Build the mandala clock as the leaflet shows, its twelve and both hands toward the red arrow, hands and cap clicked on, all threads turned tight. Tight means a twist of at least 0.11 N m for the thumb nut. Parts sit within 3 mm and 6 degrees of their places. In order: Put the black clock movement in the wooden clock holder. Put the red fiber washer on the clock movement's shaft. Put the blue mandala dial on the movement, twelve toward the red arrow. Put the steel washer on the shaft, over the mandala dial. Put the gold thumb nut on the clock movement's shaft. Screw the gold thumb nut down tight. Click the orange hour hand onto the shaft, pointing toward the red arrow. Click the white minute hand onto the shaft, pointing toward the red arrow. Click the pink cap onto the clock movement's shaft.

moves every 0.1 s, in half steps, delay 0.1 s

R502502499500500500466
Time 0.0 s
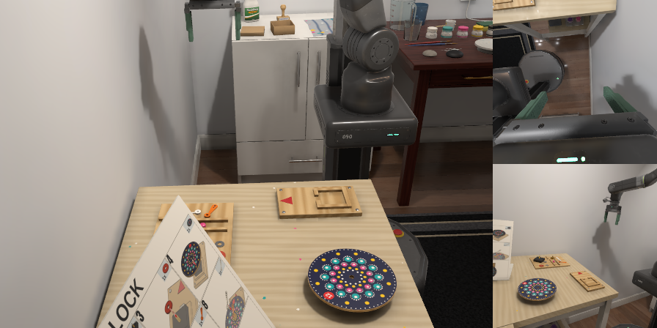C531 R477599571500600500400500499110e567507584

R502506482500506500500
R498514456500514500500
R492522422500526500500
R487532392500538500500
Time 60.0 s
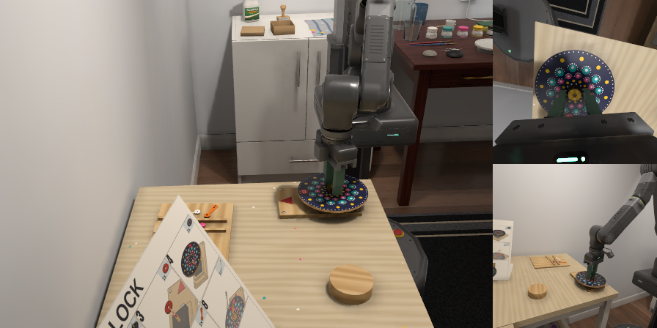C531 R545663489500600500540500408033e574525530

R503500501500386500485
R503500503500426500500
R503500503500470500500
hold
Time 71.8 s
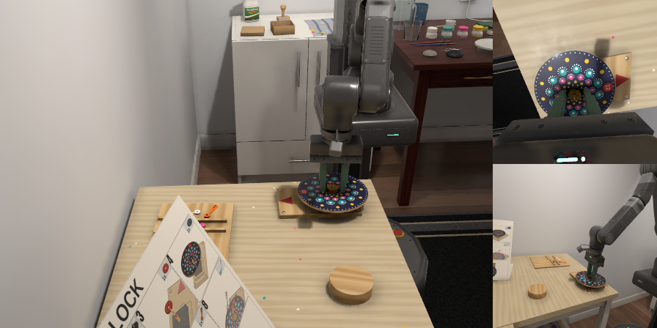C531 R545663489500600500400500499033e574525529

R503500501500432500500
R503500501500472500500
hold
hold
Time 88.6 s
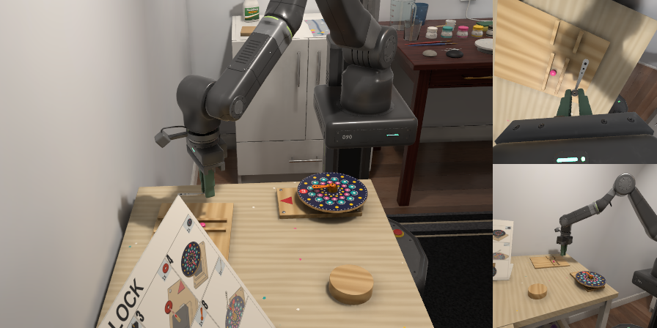C531 R477658481500600500459500591012e537541528

R628486516500502500500
R630486517500502500500
R632486517500504500500
R632484517
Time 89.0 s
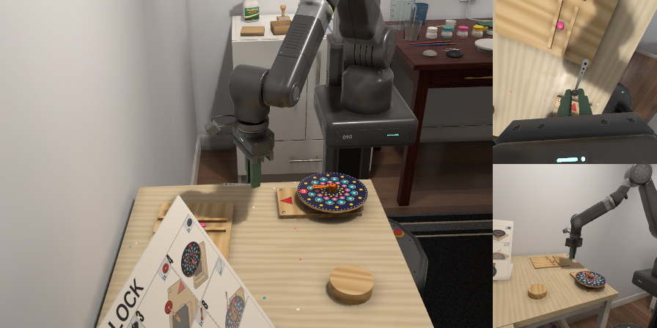C531 R506654485499600500461500592012e557527533

R630484517
R629486518501502497500
R622488516
R597490513
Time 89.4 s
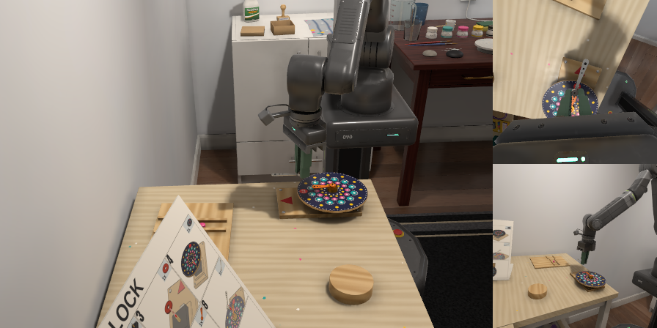C531 R530651488499600500462500593012e568521537

R567494509500502500500
R534498504
R511500502
hold
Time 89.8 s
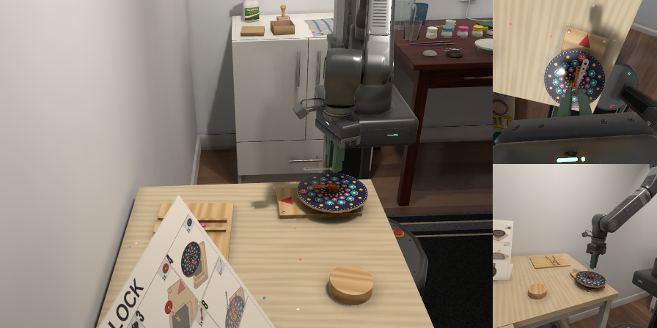C531 R545649489499600500464500593012e576518540

hold
R503520501500498500500
R503540501
R503540501
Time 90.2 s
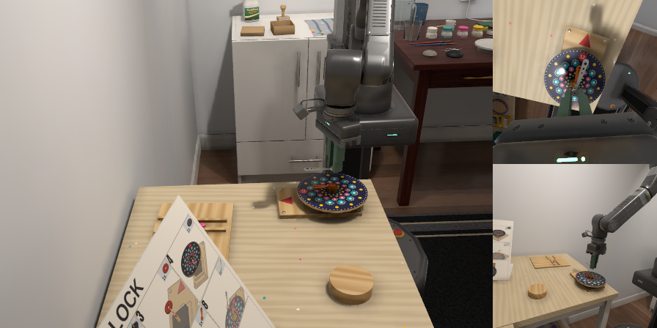C531 R545651489500600500463500593012e576519539

R501528502
R503522503
R503520503
R503512501
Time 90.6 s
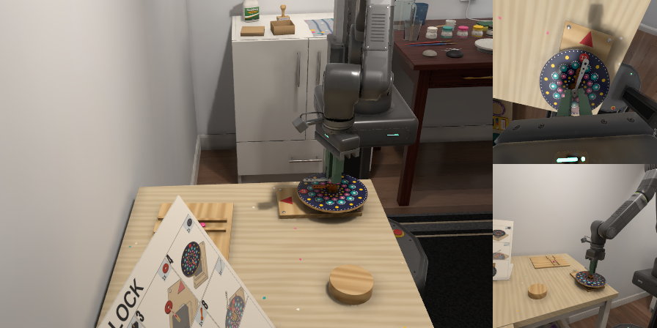C531 R545657489500600500463500593012e575522534

hold
hold
hold
R503510501
R503516501
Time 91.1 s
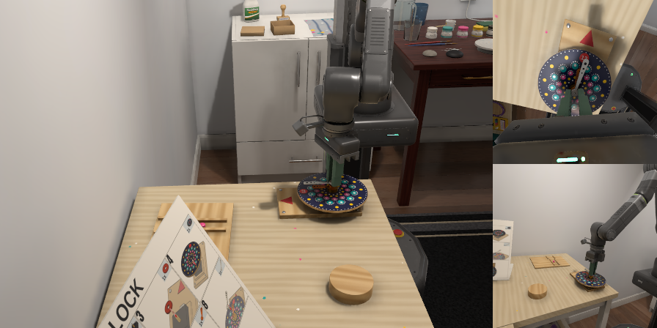C531 R545659489500600500463500593012e575523533

R503524501
R503524501
hold
hold
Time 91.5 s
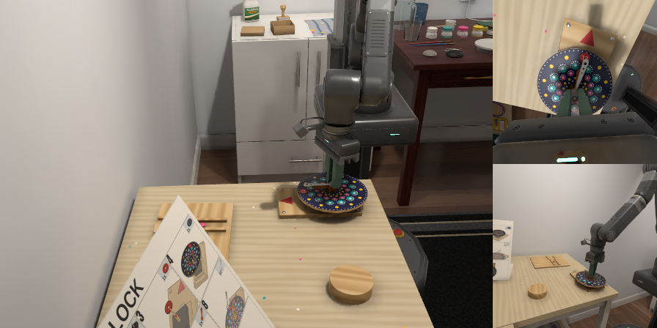C531 R545660489500600500463500593012e574523532

R503512501
R503504501
R503502501
R503500501500500500514
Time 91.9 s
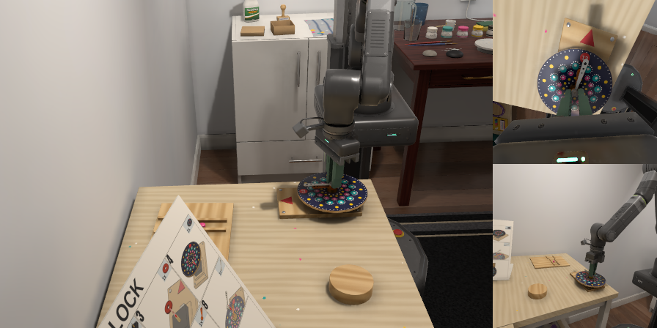C531 R545660489500600500463500593012e574523532

hold
hold
hold
R503498501
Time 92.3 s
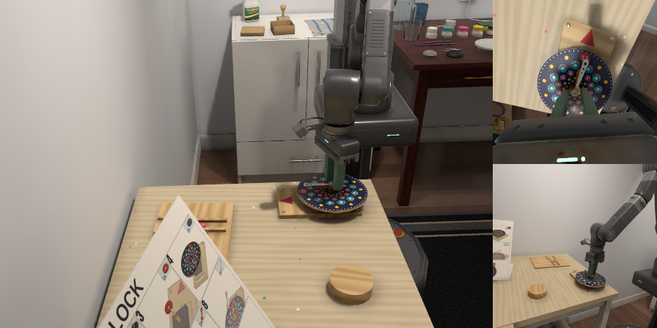C531 R545660489500600500463500593026e574523532

R500476500
R494456500500502500500
R477456496500512500500
R457474488500526500500
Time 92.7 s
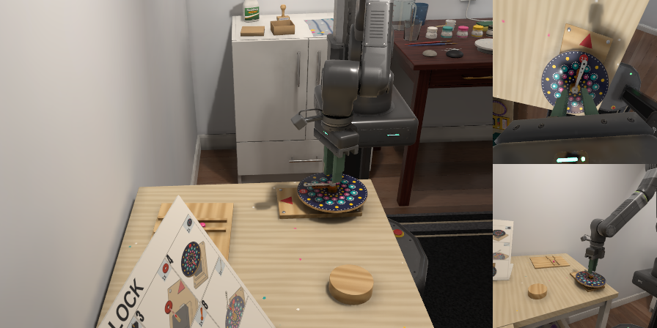C531 R544654489500600500464500593026e575521536

R426496479500552500500
R400510472500576500500
R386518468501592502500
R385518466501598502500
